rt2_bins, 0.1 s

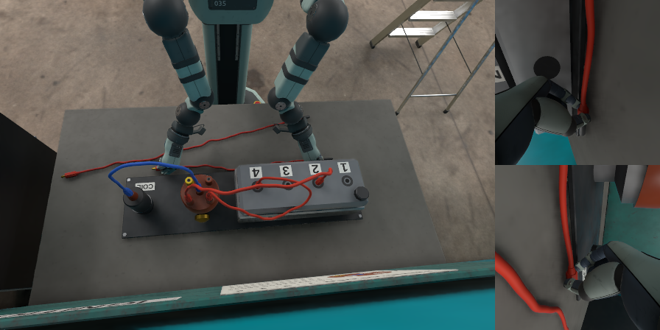R 534 -247 11, 2 -63 -77, 100 2 1, 0, tips 12 33 104, 13 54 105, 6 37 57, -8 34 51. L 537 263 11, 0 65 -76, -100 0 0, 0, tips 12 -34 103, 13 -50 105, 5 -37 54, -8 -34 49. Base. Camera 869 -65 829, -37 10 -92, 9 99 7

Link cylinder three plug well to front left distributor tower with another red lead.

0 128 128 128 128 128 128 255 128 128 128 128 128 128 128 128 128 128 128 128 128 128 128 128 128 128 255 128 128 128 128 128 128 128 128 128 128 128 128 128 128 128
